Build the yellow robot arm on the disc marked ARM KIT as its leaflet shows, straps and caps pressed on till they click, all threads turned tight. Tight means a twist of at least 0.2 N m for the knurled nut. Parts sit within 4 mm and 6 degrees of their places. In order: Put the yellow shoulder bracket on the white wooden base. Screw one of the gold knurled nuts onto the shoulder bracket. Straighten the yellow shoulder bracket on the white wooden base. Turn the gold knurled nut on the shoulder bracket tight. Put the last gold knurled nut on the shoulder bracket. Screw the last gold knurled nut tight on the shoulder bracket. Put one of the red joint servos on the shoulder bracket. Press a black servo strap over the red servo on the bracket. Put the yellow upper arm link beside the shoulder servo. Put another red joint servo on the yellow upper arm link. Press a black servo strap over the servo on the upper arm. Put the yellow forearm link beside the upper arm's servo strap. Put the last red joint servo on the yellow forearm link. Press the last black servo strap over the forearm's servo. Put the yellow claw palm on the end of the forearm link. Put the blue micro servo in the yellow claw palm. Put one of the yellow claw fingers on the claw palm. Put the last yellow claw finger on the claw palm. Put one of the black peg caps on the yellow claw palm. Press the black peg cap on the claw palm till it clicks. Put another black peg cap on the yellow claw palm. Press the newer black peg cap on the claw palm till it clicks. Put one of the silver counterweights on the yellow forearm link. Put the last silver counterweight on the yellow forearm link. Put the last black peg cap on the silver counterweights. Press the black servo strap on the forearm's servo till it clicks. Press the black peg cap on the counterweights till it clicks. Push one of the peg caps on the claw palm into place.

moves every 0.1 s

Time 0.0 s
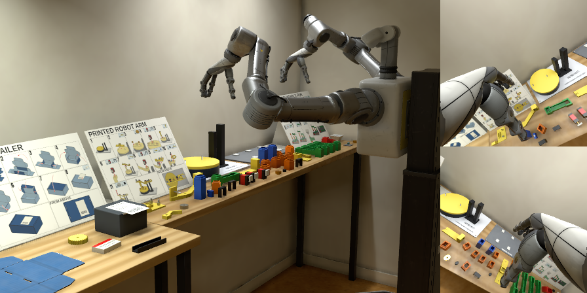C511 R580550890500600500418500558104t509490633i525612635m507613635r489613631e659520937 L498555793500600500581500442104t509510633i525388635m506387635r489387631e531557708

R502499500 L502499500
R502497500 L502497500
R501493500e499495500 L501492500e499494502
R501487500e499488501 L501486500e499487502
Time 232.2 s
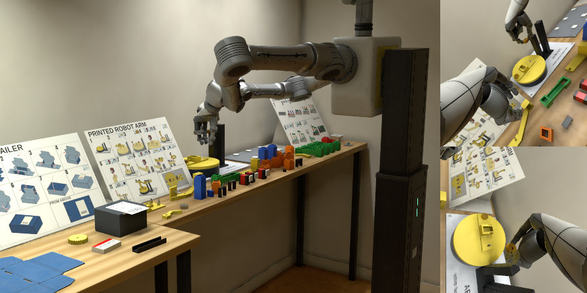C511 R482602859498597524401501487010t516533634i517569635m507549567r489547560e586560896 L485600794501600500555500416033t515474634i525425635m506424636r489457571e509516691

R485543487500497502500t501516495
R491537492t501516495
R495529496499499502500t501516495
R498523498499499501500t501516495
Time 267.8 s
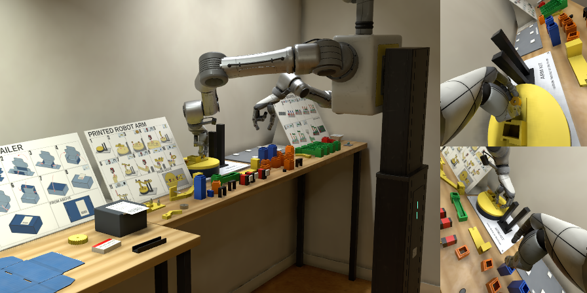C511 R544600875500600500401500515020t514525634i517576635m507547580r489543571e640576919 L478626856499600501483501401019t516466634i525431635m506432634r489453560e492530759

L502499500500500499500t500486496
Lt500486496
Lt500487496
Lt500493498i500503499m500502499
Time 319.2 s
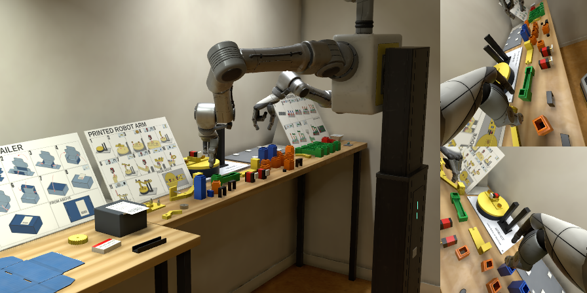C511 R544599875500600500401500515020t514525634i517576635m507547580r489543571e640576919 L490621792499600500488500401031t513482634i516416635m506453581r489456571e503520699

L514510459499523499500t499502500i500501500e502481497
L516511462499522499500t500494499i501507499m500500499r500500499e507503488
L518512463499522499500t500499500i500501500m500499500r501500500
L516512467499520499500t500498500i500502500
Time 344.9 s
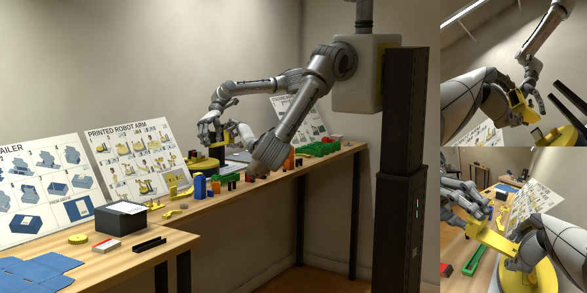C511 R489610840514594469428488432045t514520634i526581636m506582636r489544571e582552896 L506600824432529567513595472052t513485634i526417636m507417635r489453560e538590699

R499479507 Lt503465492
R499469511500501500500 Lt503465492
R508468517502505501500e510480523 Lt503466492
R529480524506512502500 Lt503466492
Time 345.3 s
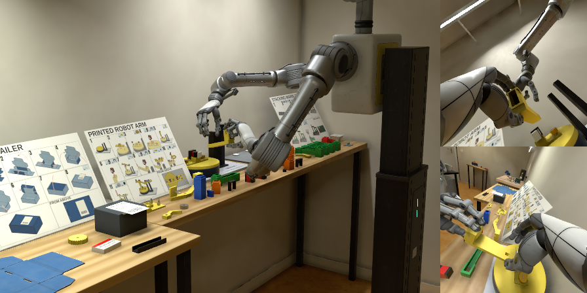C511 R489599845513594470426489434045t514520634i526581636m506582636r489544571e584545901 L506600824432529567513595472052t513485634i526417636m507417635r489453560e538590699

R547492529508517502500 L500496502499499499500t503465492
R557499529508519502500 L496491505496499496500t503465492
R558502527508520502500e558504539 L490486507492497491500t503465492
R557503526508520501500 L482480510487495486500t503466492e496501507
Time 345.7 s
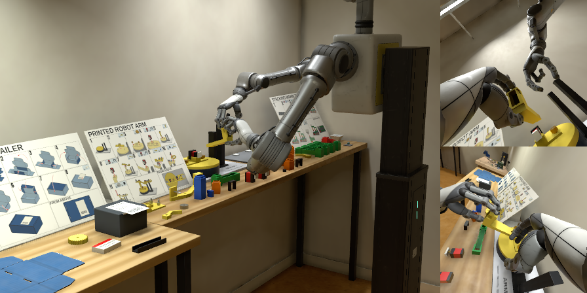C511 R511597858502598480411493456045t514520634i526581636m506582636r489544571e608542923 L503597826432537564520592467052t513485634i526417636m507417635r489453560e538590699

R553503525508519500500 L477475513484495482500t503466492e484498516
R546503523508517499500 L474472516483495480500t503465492e467489527
R540503521507515499500 L473474518482494478500t503465492e452477536
R534503518506513499500 L470478519480494475500t503465492e443465545
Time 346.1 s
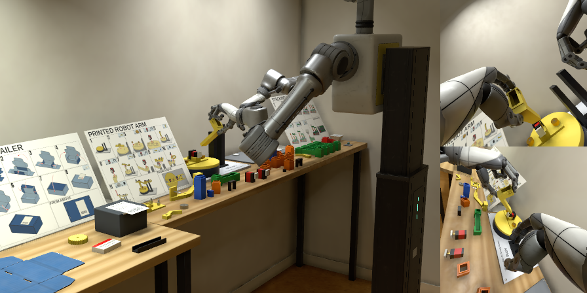C511 R531598868498600491402496480045t514520634i526581636m506582636r489544571e629547930 L492588832445570546548571449052t513485634i526417636m507417635r489453560e525585709

R529503516506511498500 L469482520479493473500t503465492e443457549
R523501512505508498500 L469486519479493473500t503465492
R518501509504506498500 L469489518481494475500t503465492
R513501506503505499500 L473493516484495478500t503465492
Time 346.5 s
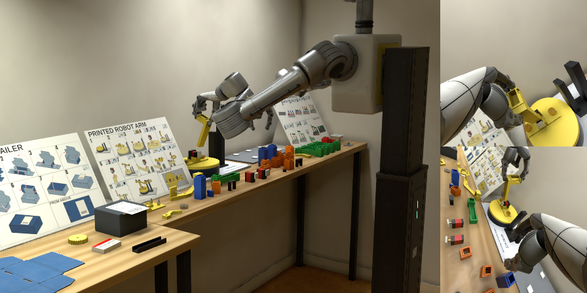C511 R541599874499600498400499494045t514520634i526581636m506582636r489544571e637548932 L479585840475595517573530439052t513485634i526417636m507417635r489453560e505567729

R509500504502503499500 L478496513487495481500t503465492
R506500502501502499500 L483500509491496485500t503465492
R505500501 L488503506494497490500t503465492
R504499501 L494506502497498495500t503465492
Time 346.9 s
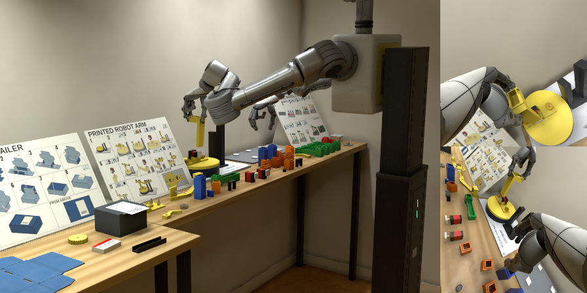C511 R544600875500600500400500497045t514520634i526581636m506582636r489544571e639548932 L472586844498600501580502441052t513485634i526417636m507417635r489453560e500559742

R502499500501501500500 L499508500499499498500t503465492
R501499499 L500507499t503465492
R501499499500500500500 L500505499t503465492
L501503500t503465492
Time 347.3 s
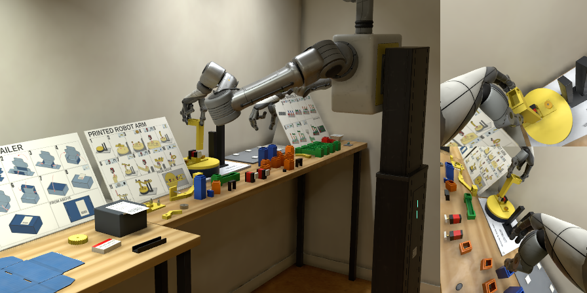C511 R545599876500600500400500498045t514520634i526581636m506582636r489544571e640548932 L471589844500600500581500441052t513485634i526417636m507417635r489453560e500560742

L501501500t503465492
Lt503465492
Lt503465492
L501499499t503465492
Lt503465492
Lt503465492
Lt503465492
R500499499 Lt503465492
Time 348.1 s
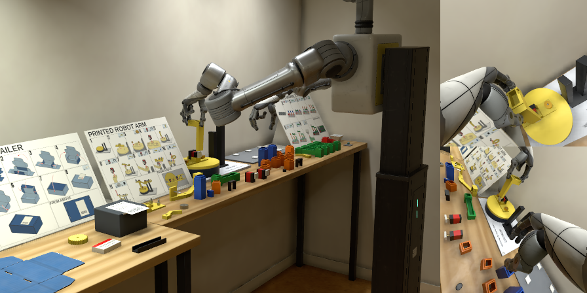C511 R545599876500600500400500498045t514520634i526581636m506582636r489544571e640548932 L471589844500600500581500441052t513485634i526417636m507417635r489453560e500561742

R500499498 Lt503465492
Lt503465492
Lt503465492
Lt503465492
Lt503465492
L500499499501500499500t503465492
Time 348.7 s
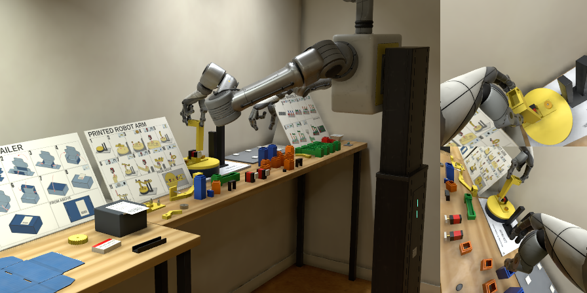C511 R544599875500600500400500498045t514520634i526581636m506582636r489544571e639549932 L471589844500600500581500441052t513485634i526417636m507417635r489453560e500561742

L497500498502500497500t503465492
L496502497502500496500t503465492
L498503498t503465492
L501504499t503465492
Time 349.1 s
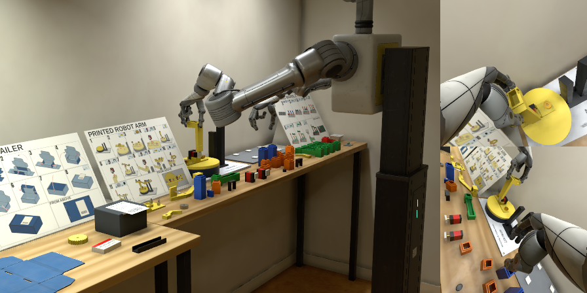C511 R544599875500600500400500498045t514520634i526581636m506582636r489544571e639549932 L470591844504600502581498441052t513485634i526417636m507417635r489453560e501561741

L502504500t503465492m499517496
L501504500t503465492
L501505499t503466492
L501505499t503466492m499517495
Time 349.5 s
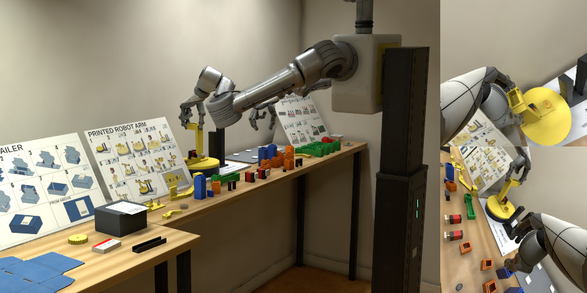C511 R544599875500600500400500498045t514520634i526581636m506582636r489544571e639549932 L470593844504600502581498441052t513485634i526417636m507417636r489453560e501562741

L501505499t504466492
L501504499t504465492
L501504499t504466492
L501504499t504466492i497518496
